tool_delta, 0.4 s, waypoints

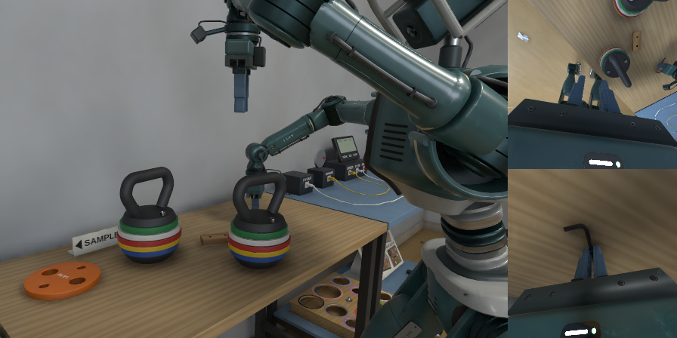R 16 393 1176, 1 100 1, -12 1 -99, 6. L -24 24 751, 1 100 1, 12 -1 99, 28. Base. Camera 412, 1 20 98, 100 -3 0

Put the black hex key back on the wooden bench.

R499502507500500501494 L500500500500500500500 B500500500
